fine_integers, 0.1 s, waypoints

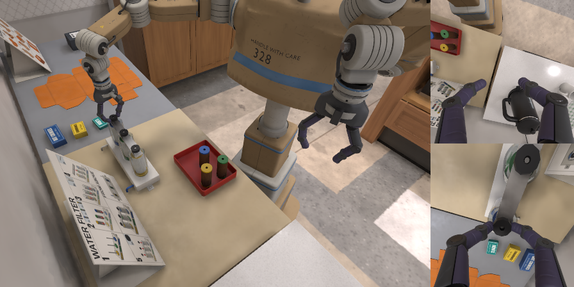R 415 -517 176, 0 0 -100, 100 -6 0, 25, tips 0 -21 146, 0 21 146. L 406 236 463, 0 0 -100, 0 100 0, 54, tips 0 35 146, 0 -35 147. Base. Camera 871 255 888, -59 -37 -72, -56 82 4
41457,-51650,17554,-22807,-21542,34,2517,0,-2115,14566,0,2062,14613,40562,23638,46262,74,-31379,-42,5361,0,3526,14559,0,-3495,14651,0,0,0

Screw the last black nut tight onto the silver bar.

41481,-51701,17585,-26537,-16820,-60,1179,0,-2035,14572,0,2047,14717,40566,23725,46249,91,-31436,-36,5371,0,3546,14562,0,-3576,14656,0,-1,-1
